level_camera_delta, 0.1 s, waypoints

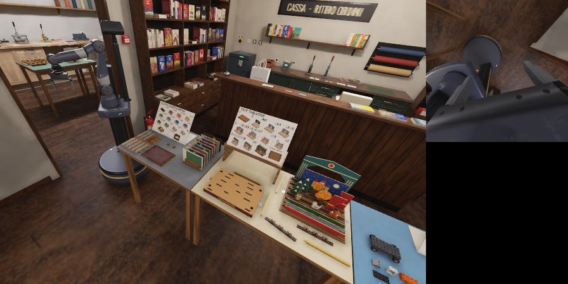R -1185 601 1457, 0 100 0, -93 0 -36, 110. Base. Camera 972, 5 58 81, 100 -9 0

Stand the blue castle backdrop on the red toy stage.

R501500502 B559427547
